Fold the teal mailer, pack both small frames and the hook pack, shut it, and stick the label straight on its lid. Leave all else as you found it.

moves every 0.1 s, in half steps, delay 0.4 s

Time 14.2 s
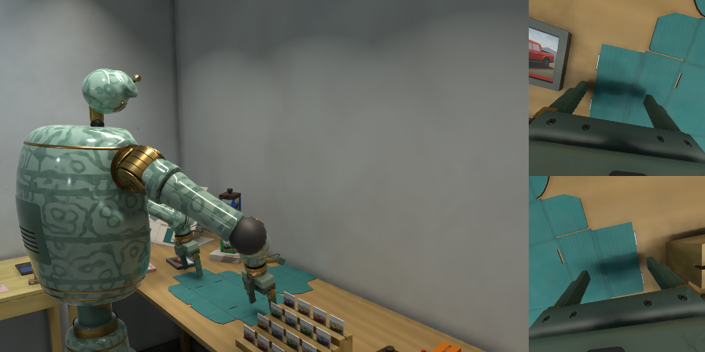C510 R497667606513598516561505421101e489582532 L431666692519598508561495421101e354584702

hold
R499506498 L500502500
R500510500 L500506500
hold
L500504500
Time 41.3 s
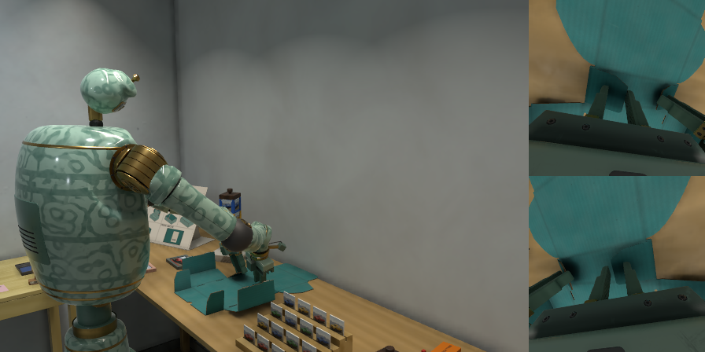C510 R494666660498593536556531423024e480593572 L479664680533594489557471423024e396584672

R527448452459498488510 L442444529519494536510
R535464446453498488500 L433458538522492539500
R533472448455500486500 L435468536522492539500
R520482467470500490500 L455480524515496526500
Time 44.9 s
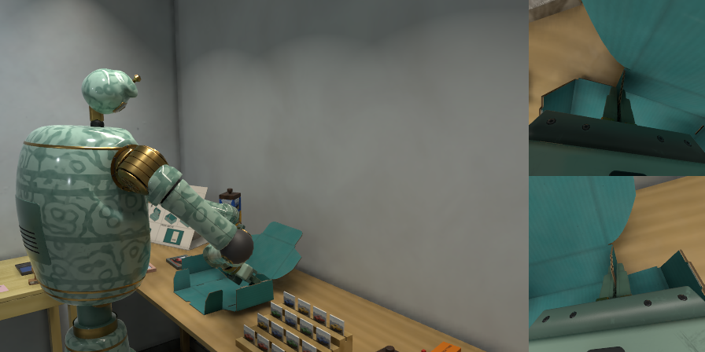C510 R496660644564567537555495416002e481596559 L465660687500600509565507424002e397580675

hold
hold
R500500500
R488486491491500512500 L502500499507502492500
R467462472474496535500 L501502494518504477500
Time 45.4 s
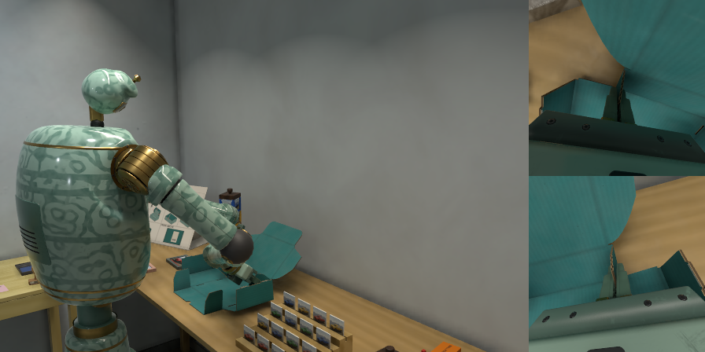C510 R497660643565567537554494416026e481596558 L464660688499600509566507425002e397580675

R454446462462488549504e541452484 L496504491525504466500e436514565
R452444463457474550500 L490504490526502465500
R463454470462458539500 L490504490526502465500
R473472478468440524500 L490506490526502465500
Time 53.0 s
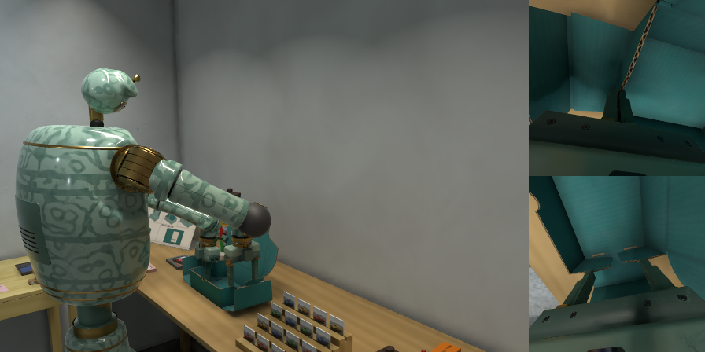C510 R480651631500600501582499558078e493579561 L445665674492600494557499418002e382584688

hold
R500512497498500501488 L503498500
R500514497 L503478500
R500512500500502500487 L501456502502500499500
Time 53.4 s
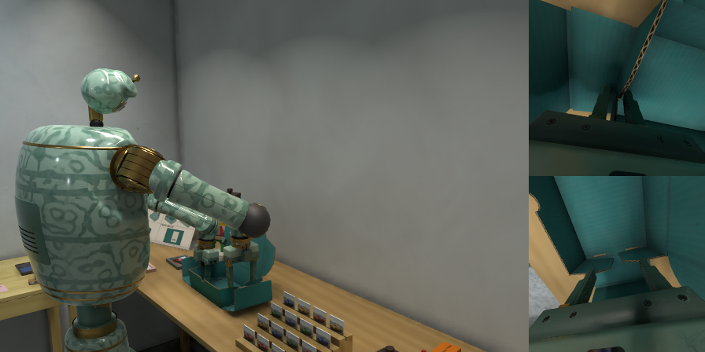C510 R480652630500600500581500558077e492579561 L444668674494600495558500419024e381585688

R500514500 L501448502
R498512501499500498497 L503448500502500499500
R498512501 L502446499
R498512501 L501446502502500499500
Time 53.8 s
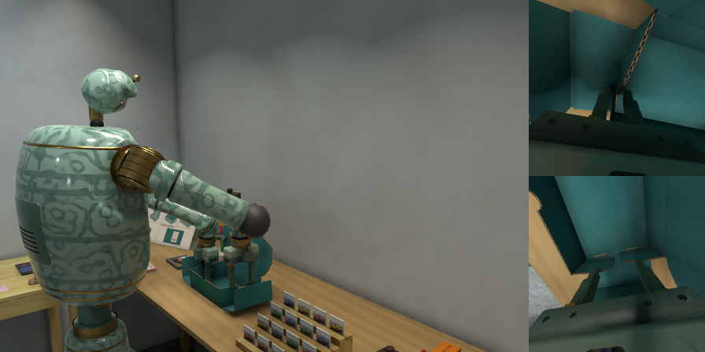C510 R480653630499600500582500558054e492579561 L444663674494600496558500419024e380582691

R497514502 L503448500500500497500
R498516501 L503452500e500468517
R498516501 L501470502
hold
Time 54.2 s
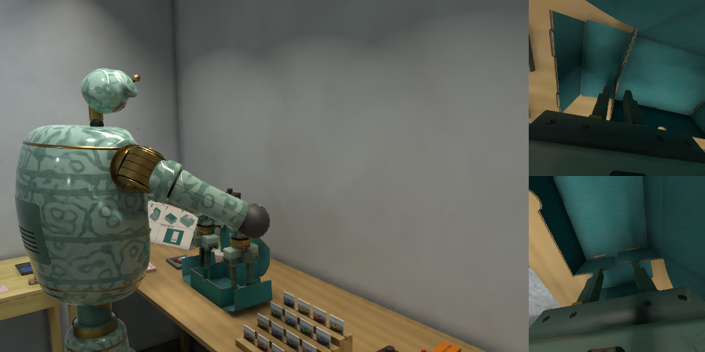C510 R479653631500600500582500558050e492580562 L444651674496600498558501418024e379576695

hold
hold
hold
hold
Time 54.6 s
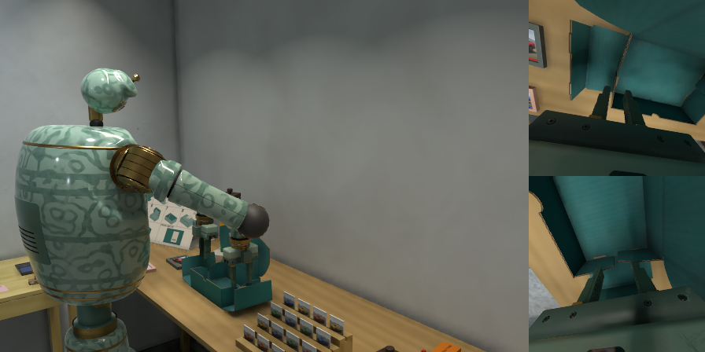C510 R479653631500600500582500558050e492580562 L444644674497600498558500418024e379572698

hold
L503502500
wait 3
L499490518490500490529
L496482538477500480540
L492478549472500476540
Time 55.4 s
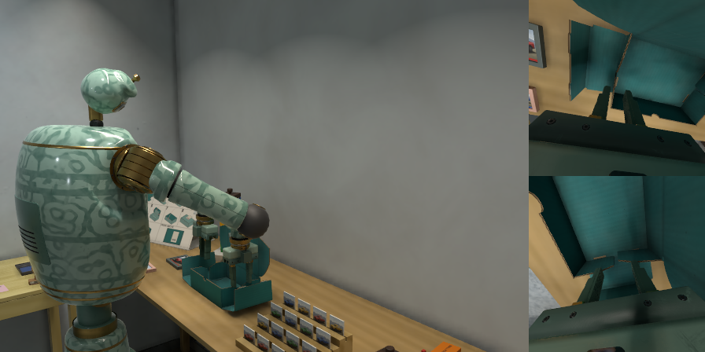C510 R479653631500600500582500558050e492580562 L444644674497600498558500418024e379572698

L492480546470500477540
L494484542470500477540
L496498541473500478515
L498538531478500481500
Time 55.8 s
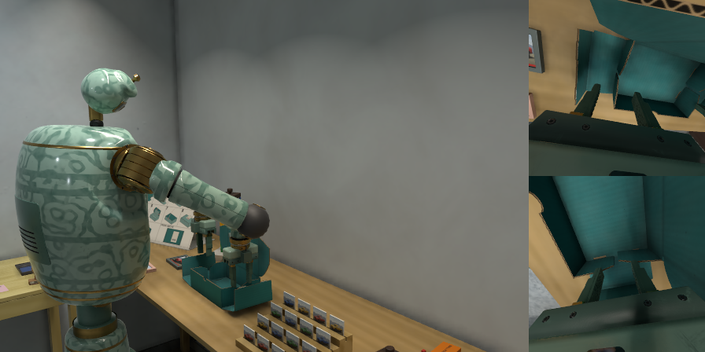C510 R479653631500600500582500558050e492580562 L444641681508598484557482420066e369573703

L502578516483500488500
L506590501
L512584489499500498500
L516564478
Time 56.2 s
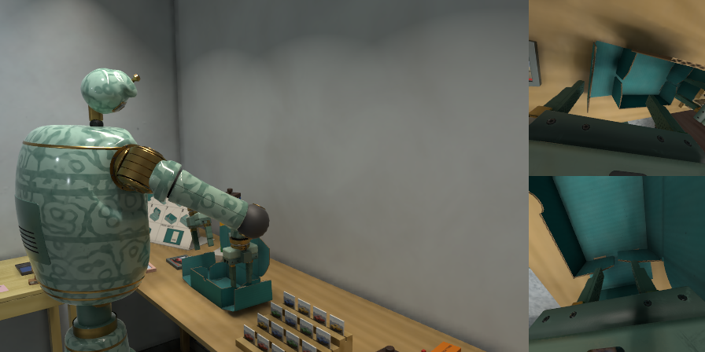C510 R479653631500600500582500558050e492580562 L443642689524591465552458426110e358578704

L518542471
L521512472
L519488476
L519466476501498494500
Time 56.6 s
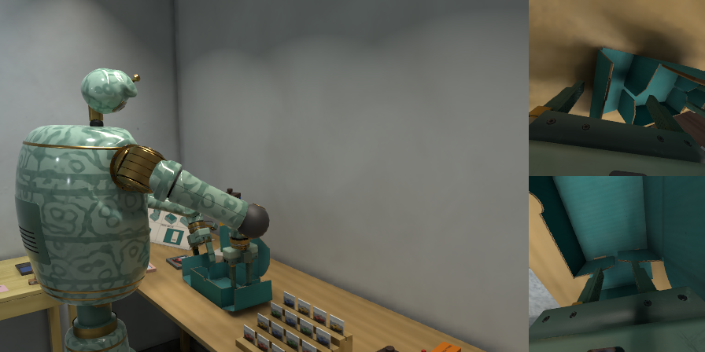C510 R479653631500600500582500558050e492580562 L445659687526588461550453428110e363587697

L523452470499494488496
L527450462496490478500
L530452457493488470485
L529464458490486467500
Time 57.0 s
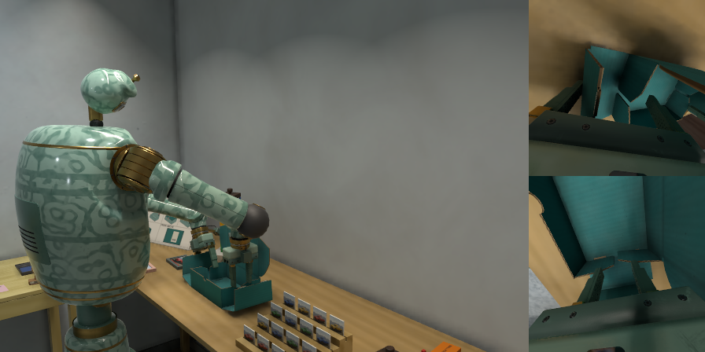C510 R479653632500600500582500558050e492580562 L448658683527589463551454427110e364587697

L525476464490486470500
L516488478493492480500
L508496491
hold
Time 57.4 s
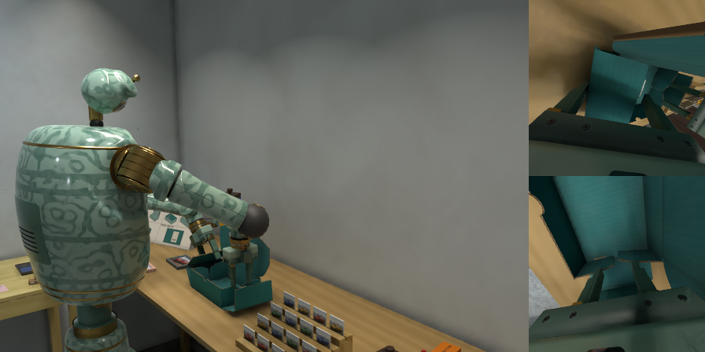C510 R479653632500600500582500558050e492580562 L454648675547580463547442433093e357588698

hold
L496510505510496503472
L491518512521494504466
L493518510526494508500
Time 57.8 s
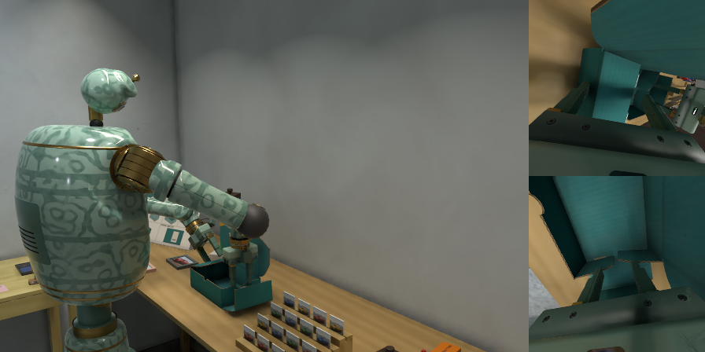C510 R479653632500600500582500558050e492580562 L455646672555575463544436437093e354590697

L500512497527496510494
L502512496530496513500
L504514495531496512497
L503516498532498509500
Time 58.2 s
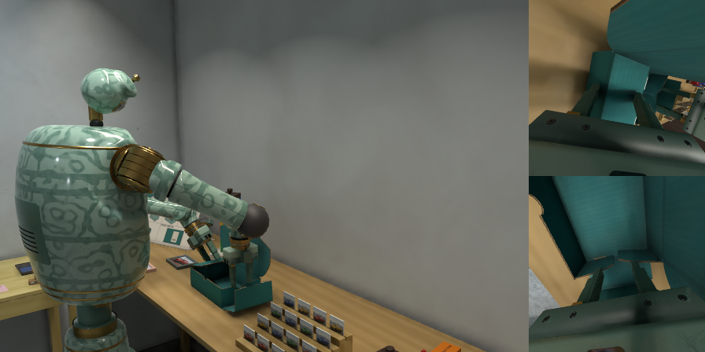C510 R479653632500600500582500558050e492580562 L454649674553581475548446431059e354590698

L503518498532498509497
L502524499530496507500e525510484
L500526500531498504495
L498530504531498502500
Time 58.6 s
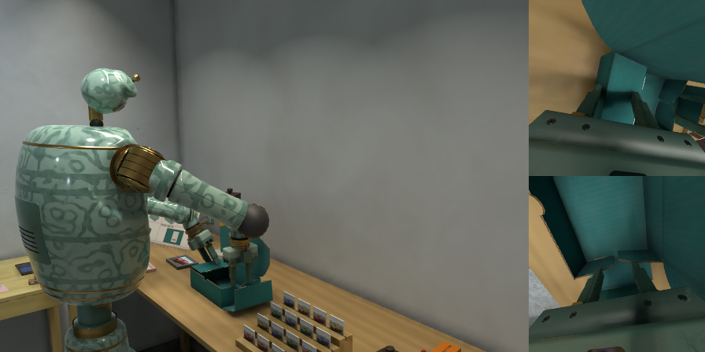C510 R479653632500600500582500558050e492580562 L454651674547588497554468422053e359591696

L498534504532498499490
L495536506526500495491
L493538508518500494490
L489528516510500497475
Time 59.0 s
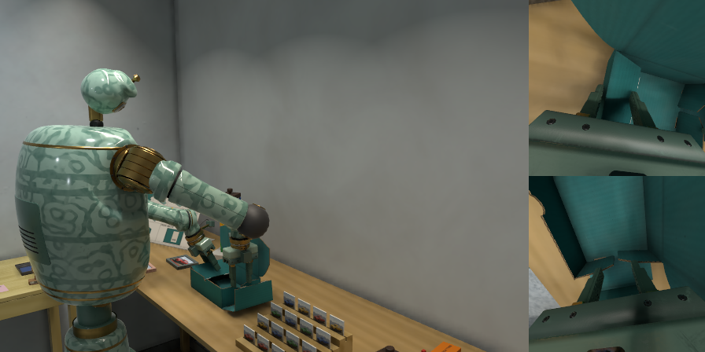C510 R479653632500600500582500558050e492580562 L453656675544588520557490418046e363594691

L486514521503500500500
L491512514501498502492
hold
L494510509502498503496
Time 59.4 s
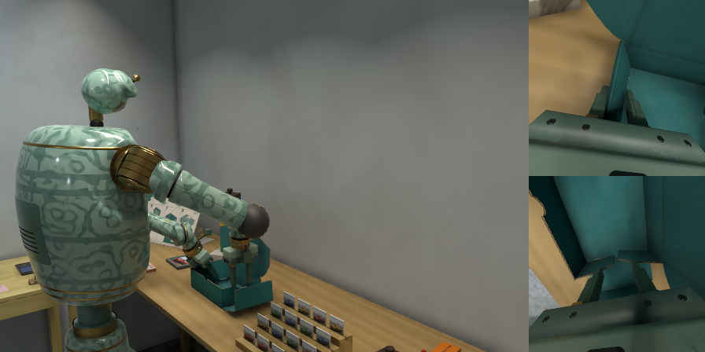C510 R479653631500600500582500558050e492580562 L452662677548582532556499417016e362597688

hold
hold
hold
L494508509
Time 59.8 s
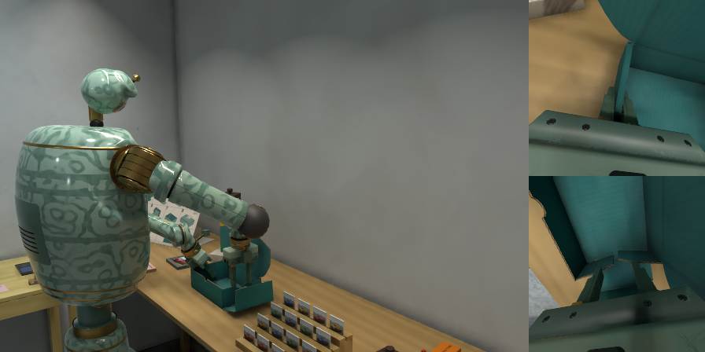C510 R479653631500600501582500558050e492580562 L451662677548582532557499418009e361598689

hold
hold
hold
L499518506
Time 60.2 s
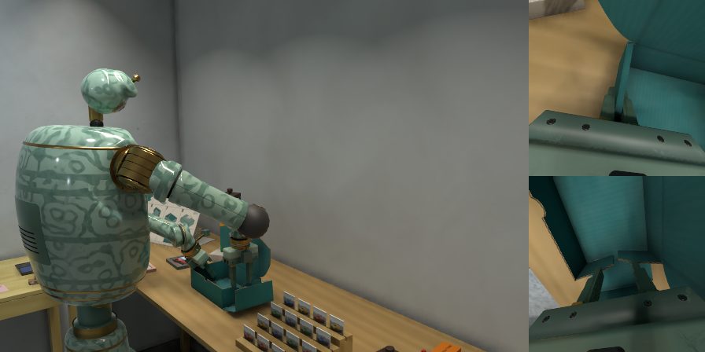C510 R479653631500600500582500558050e492580562 L451662677548582532557499418009e361598689

L502528503
L502536503
L501540504501500504508
L498540507
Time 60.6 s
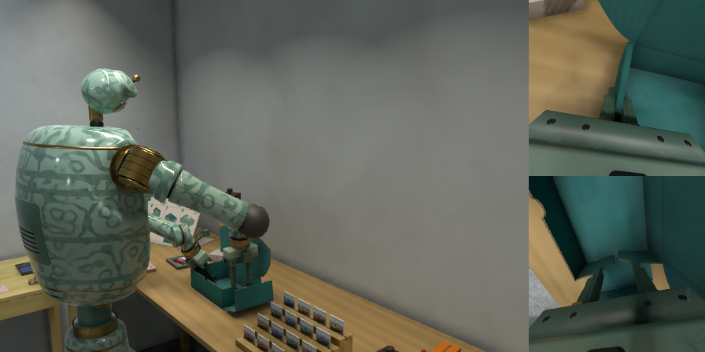C510 R479653631500600500582500558050e492580562 L451662677548582532557499418009e361598688

L499534508
L500530510
L500526510503500498510e502502496
L500526510503500498503e502502496
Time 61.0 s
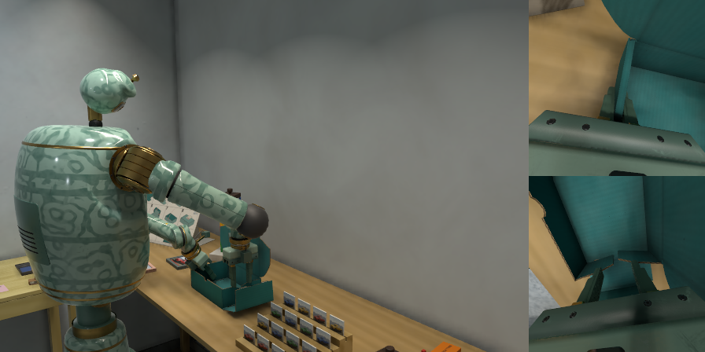C510 R479653631500600500582500558050e492580563 L451665677547583531557499418010e362598688

L501524512505500496497e501506494
hold
hold
L501522512505498496497
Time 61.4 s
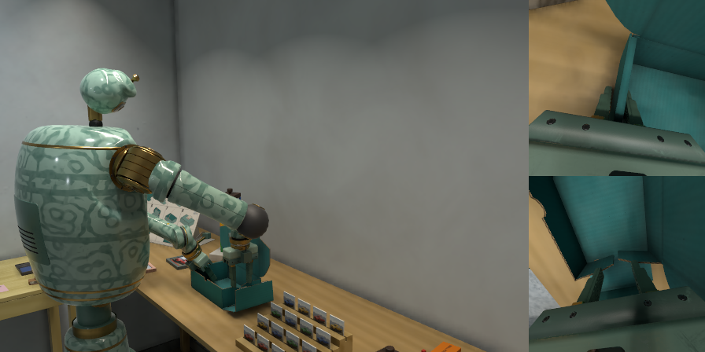C510 R479653631500600501582500558050e492580563 L451666677545584530557499418015e363597688

L501524512508498497500
L501524512516500501504
L500524513523500508500
hold
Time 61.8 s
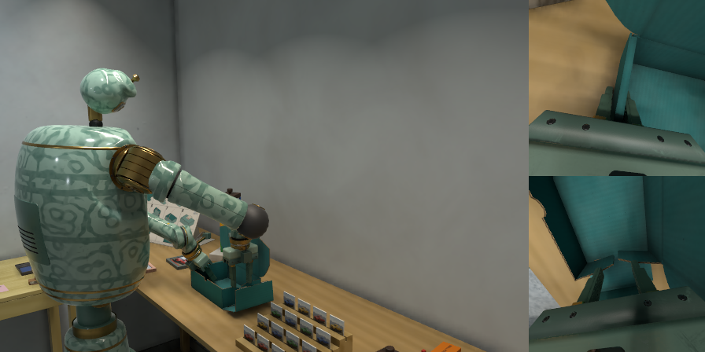C510 R479653631500600500582500558050e492580563 L451666677545584530557499418014e363597688

R500514497 L503526508510498500500
hold
hold
R503476490500506503500 L508508504504498499516
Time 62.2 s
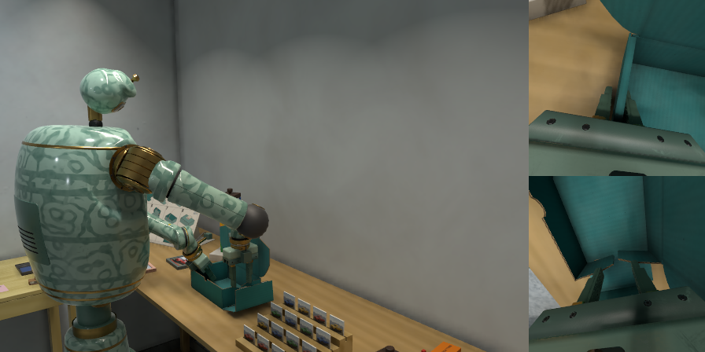C510 R479653631500600500582500558050e492580563 L451666678542583536555508417018e365598686

R506444485500514503507 L513494500501498504540
R509448488502522506500 L515490496494496512500
R507472490502530509510 L510492487484494519523e535484494
R506488491501536512500 L510498477480494523500e544482489
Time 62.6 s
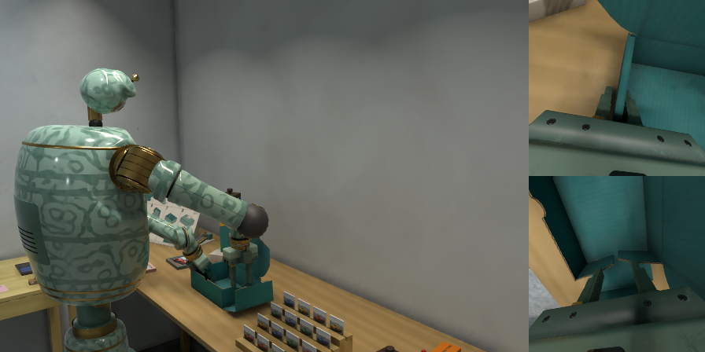C510 R479652630499600500583501556051e492579561 L451666678541584535555508417034e365598687

R507494492501536512505 L515502474478496524518
R507496492503536510500 L517508470476498525500
R506494491503536510505 L514512472480498523500
R506494491502536509500 L507520482488500514500
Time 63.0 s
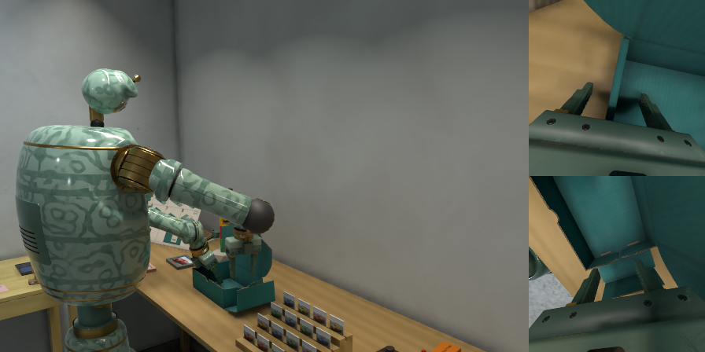C510 R481644628493600502593505538062e495575557 L454664675528592527556507418081e372595685

R505494494502534509506 L502524493494500505500
R505494494501534512500 L497520500
R506496495501536512505 L497518500
R510496493503536510500
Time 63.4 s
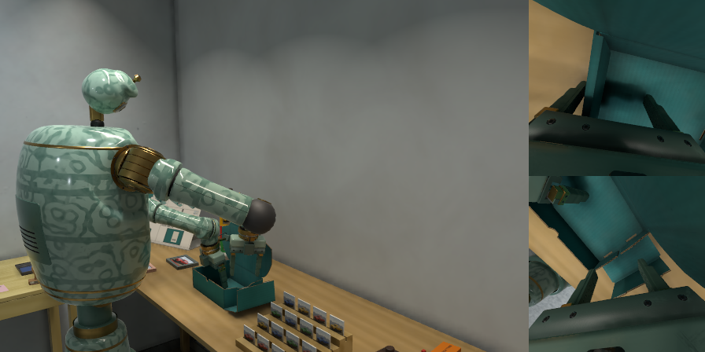C510 R482643626487599506599512511072e496574552 L457667670513598514556504417099e382594679

R507494492503534510505
R507494492503534510500
R508496494501534512505
R511496494501534512500
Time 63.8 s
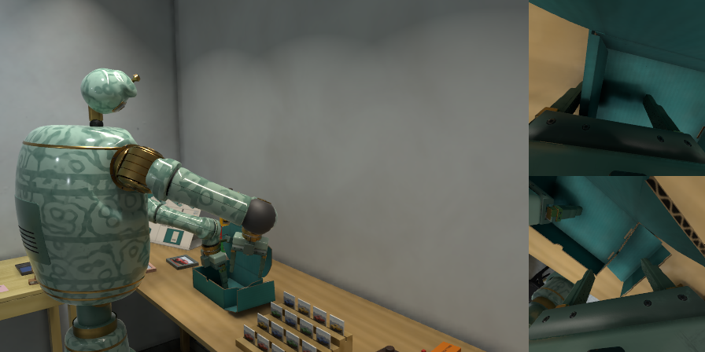C510 R483641625482598512597520485083e496573548 L457667670514599511556501417099e381594679

R509494496503536510506
R508494494503536510500
R510496493503534510505
R510496493503534510500
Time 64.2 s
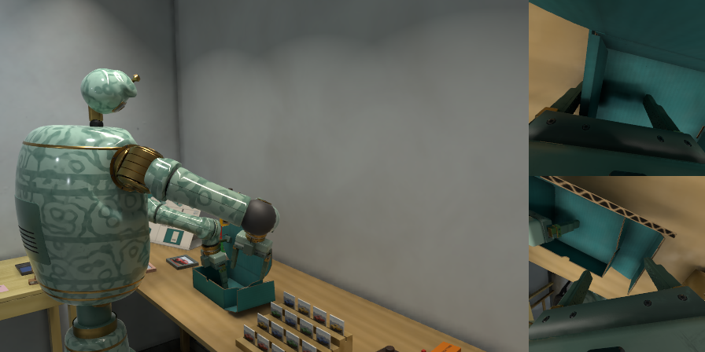C510 R485640624478596518587528460093e496572543 L457667670514599510556501417099e381594679

R508498494503534510505
R511502494502534513500
R514512495504532512500
R513544498506524511500
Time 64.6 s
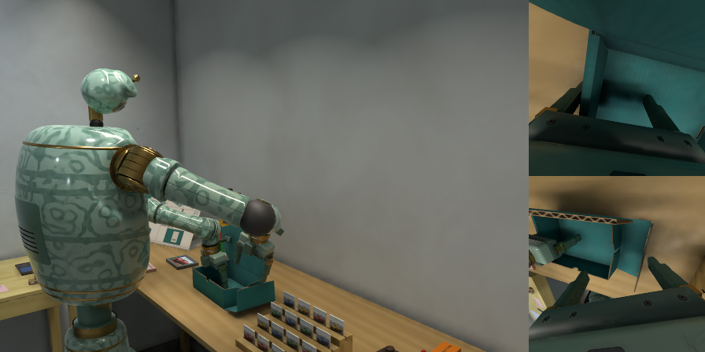C510 R487639622476593527571535439104e496571537 L457667670514599510556501417099e381594679

R510576500510512510500
R502588506508504507500
R496582511504500502500
R487564522
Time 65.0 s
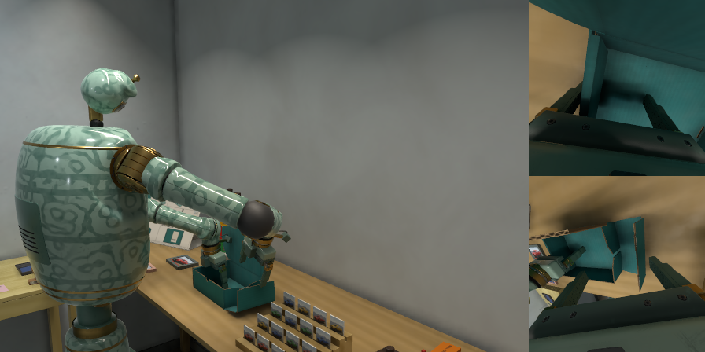C510 R489643621475590535552543426109e494572533 L457667670514599510556501417099e381594679

R483542528
R483514528
R484488525
R484464525504502499500
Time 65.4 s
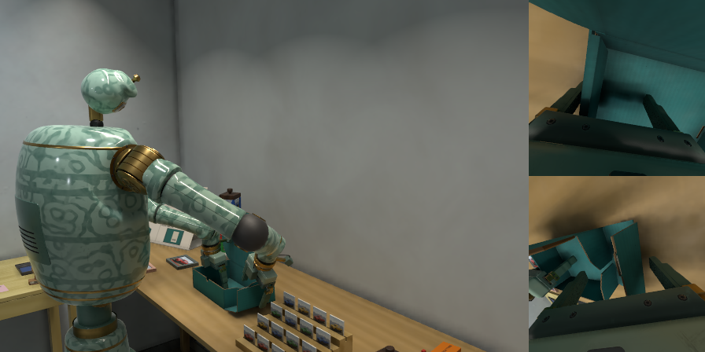C510 R488660624473588539549547427109e490582538 L457667670514599510556501417099e381594679

R482452529510506497497
R478450534521510494500
R476452538529512496485
R476462538533514498500e492504476
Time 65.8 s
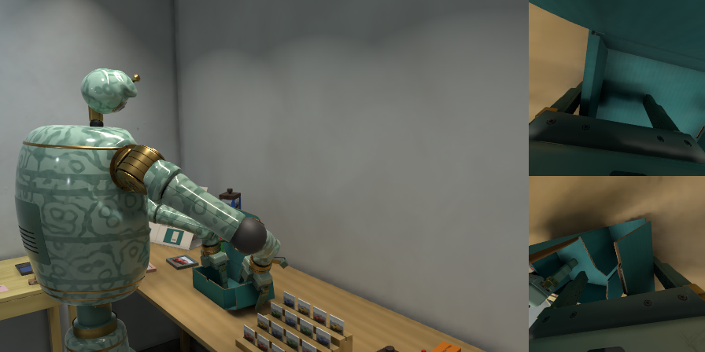C510 R485658629474588540549547427110e490583541 L457667670514599510556501417099e381594679

R476474535533514498500
R484488522520510500500
hold
R491496512504500502500
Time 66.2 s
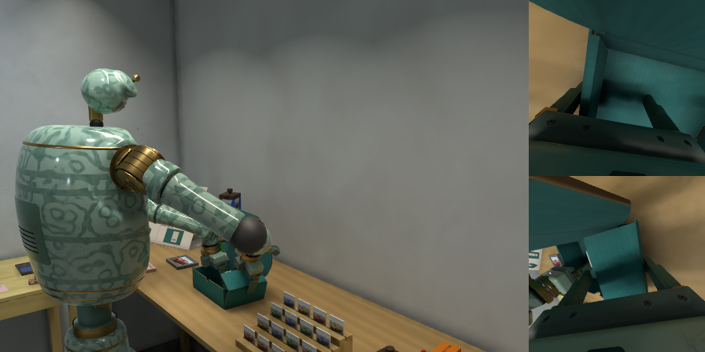C510 R480649637482580558545559433092e490582536 L457667670514599510556501417099e381594679

hold
hold
R504506502499502496471
R516514495492504486465
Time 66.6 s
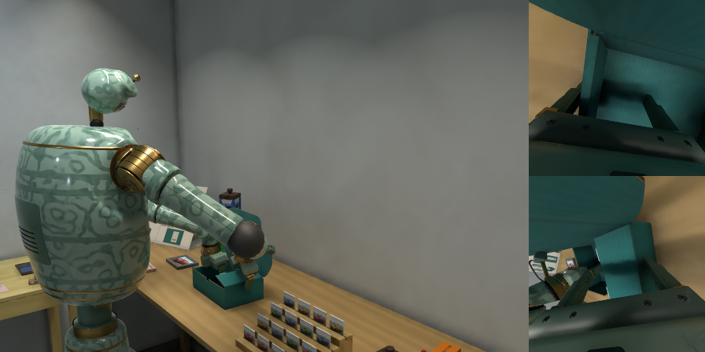C510 R479647638486576564544563435094e488584534 L457667670513599511556501417098e381594679

R511512502487504482500
R503508508483504480495
R500510507482504476500
R499512508482504476496
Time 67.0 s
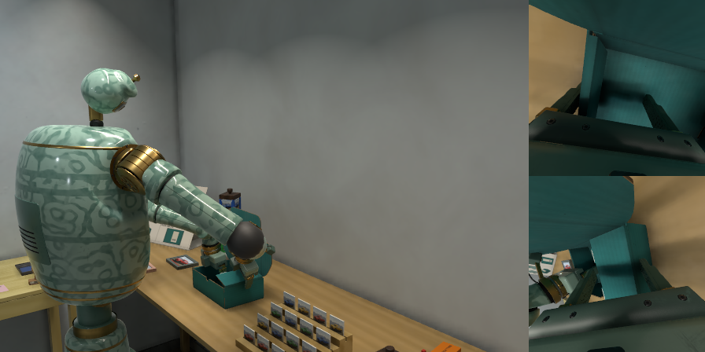C510 R481649636492579561546557432060e488584534 L457667670514598511556501417098e381594679

R499518506481504474500
R499522506482504473497
R500524503485504474500
R500528503485502474495
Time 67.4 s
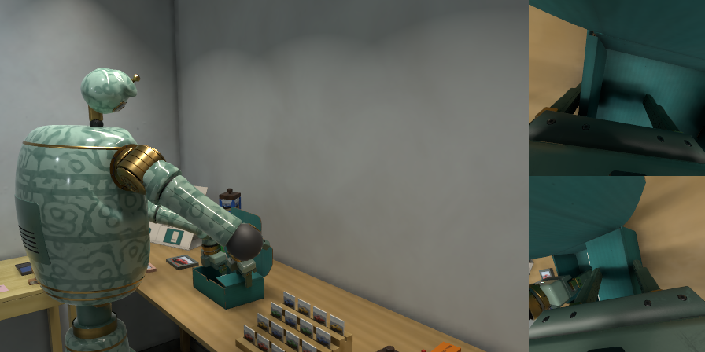C510 R481651636508587549553538424053e487587540 L457667670514598511557501418099e381594679

R502532499488502471500
R502536499491502472490e479526526
R505540496495502476500
R504540495500500483490
